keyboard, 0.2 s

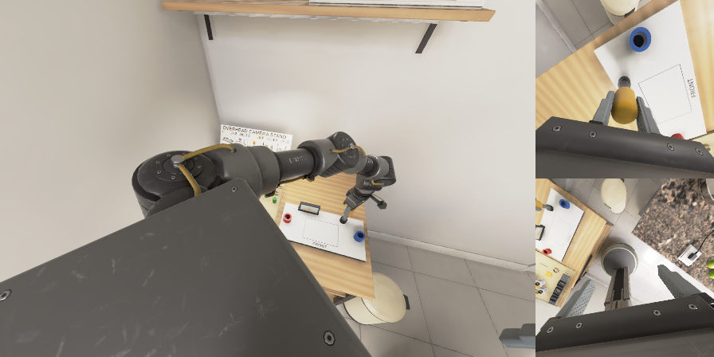R 340 299 -53, 0 100 0, 53 0 -85, 110. L 377 712 432, 0 100 0, -83 0 -55, 36. Base. Head 58 49. Camera 835, 0 75 66, 100 0 0

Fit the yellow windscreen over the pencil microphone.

L> f11 x1
